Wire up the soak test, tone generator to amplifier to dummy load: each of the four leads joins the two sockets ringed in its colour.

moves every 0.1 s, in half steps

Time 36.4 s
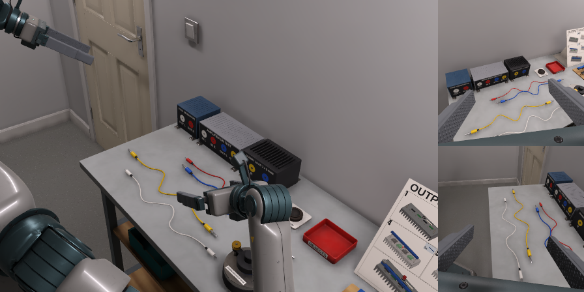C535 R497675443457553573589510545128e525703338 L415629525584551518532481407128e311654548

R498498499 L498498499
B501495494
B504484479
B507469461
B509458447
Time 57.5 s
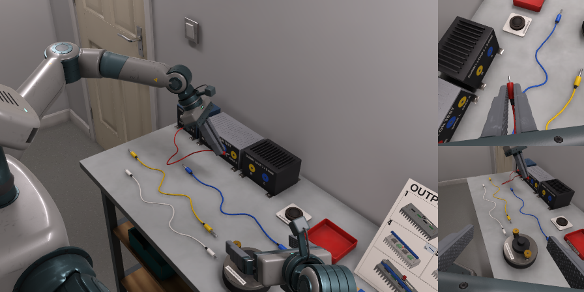C535 R526675403474553580596510524128e530703295 L506706528550585485472500404010e389643543

L422462622500454500500
L419474625500456500500
L421480626500456500500e421492503
L420482627500456500500
L422484626502454501500
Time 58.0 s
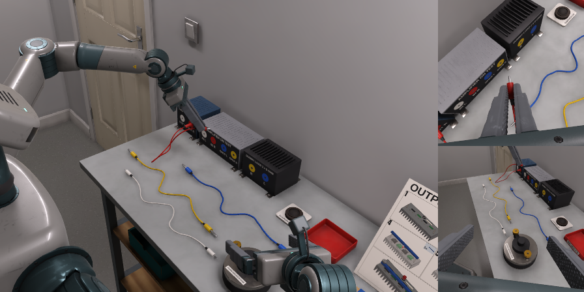C535 R526675403474553580596510524128e530703295 L490702553553585501502499400010e371641545

L426492622502452501500
L442514604502452501500
L461538583500450500500
L489572549500450500500e518512503
L512596524500450500500
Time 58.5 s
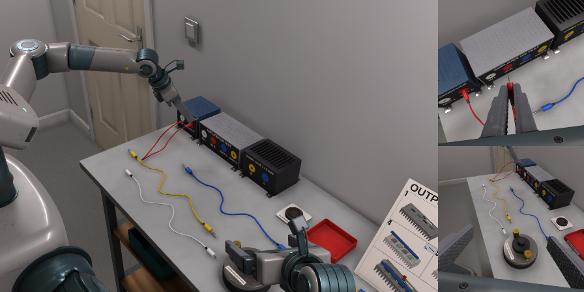C535 R526675403474554580596510524128e530703295 L481708571549585518536499407010e364642545

L531614497502454501500
L543620485502456501500
L549612489502460501500
L551592501500464500500e596534497
L546562514500474500500
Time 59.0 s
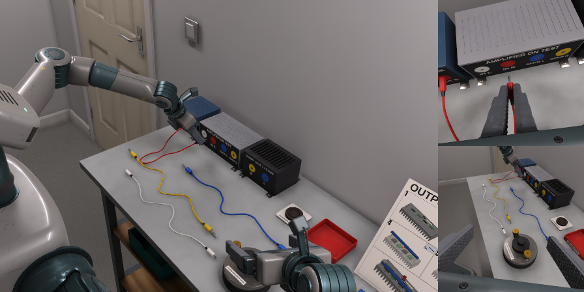C535 R526675403474554580596510524128e530703295 L490730571541586532561500421010e379648545

L536534518501484498500
L520512514
hold
hold
hold
hold
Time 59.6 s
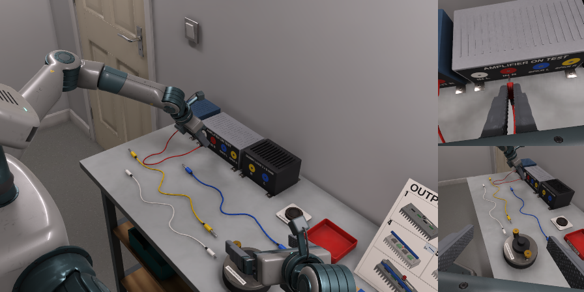C535 R526675403474553580596510524128e530703295 L494733573540585534565500424010e386650545

L503498503
L508496507
L513496511
L516496515499500502500
L521498517
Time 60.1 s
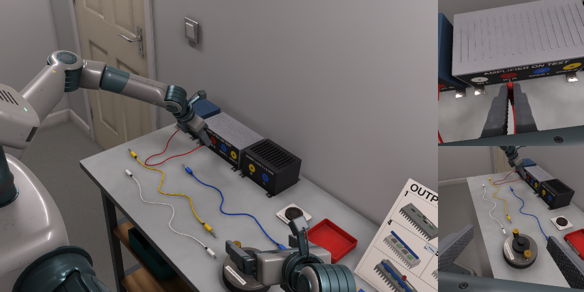C535 R526675403474553580596510524128e530703295 L496733575540585534564500423010e388651544

L525496523
L527496524
L526496521
L521496519
L517496517
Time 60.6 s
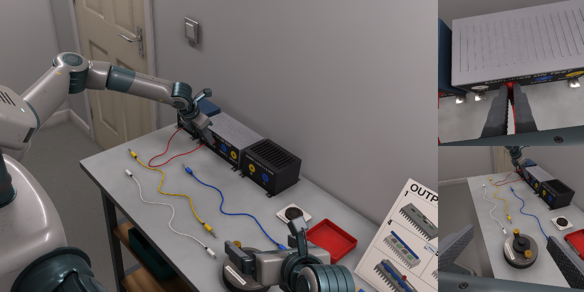C535 R525675403474553580596510525128e530703295 L498733577537587532564500424010e393651543

L512496513
L506496507
L499498502
L494498498
L495498496
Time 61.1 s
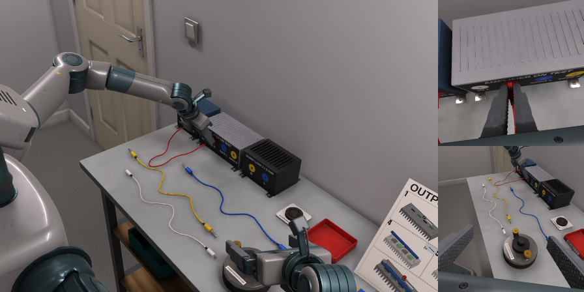C535 R526675403474553580596510524128e530703295 L498733577538586533565501424010e391651544

L497498497501500496500
L497496497
hold
hold
L499496497
L500496500500500500517
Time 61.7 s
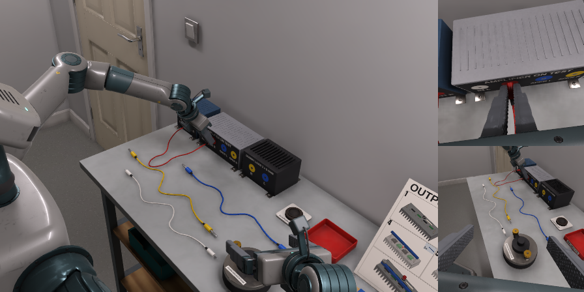C535 R526675403474554580596510524128e530703295 L498733577539586533565500424010e390651544

hold
hold
hold
L498498499
L493490495e503490499
L487476490
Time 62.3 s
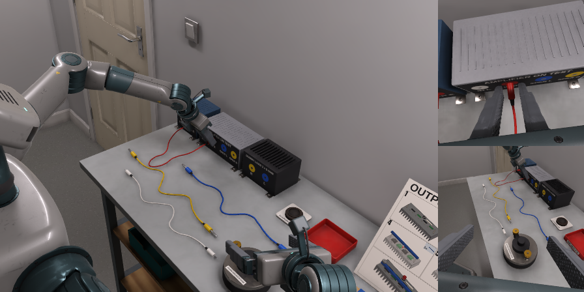C535 R526675403474553580596510524128e530703295 L498733577539586533565500424027e390651544

L478450479501494498500
L469432469500484500500
L470426460500472500500
L476434458500460500500
L482446459500454500500
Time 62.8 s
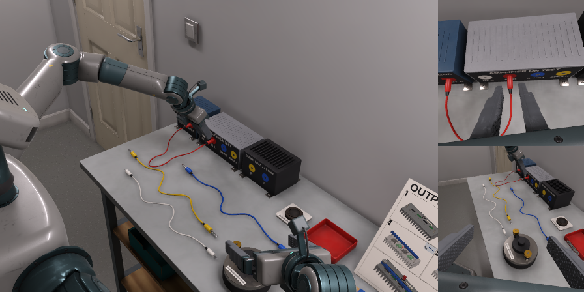C535 R526675403474553580596510524128e530703295 L494721571535585538574500432027e387644544

L485458457500450500500e544464485
L485468456500448500500
L485476451500448500500
L483486446499448502500
L483492444499448502500
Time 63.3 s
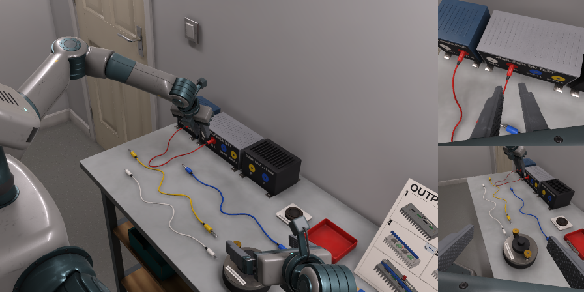C535 R526675403474553580596510524128e530703295 L491715562520585548592500462027e395638541

L483498444499448502500
L483504446500448500500
L484510448500448500500
L482516452500448500500e565502476
L485522457500448500500
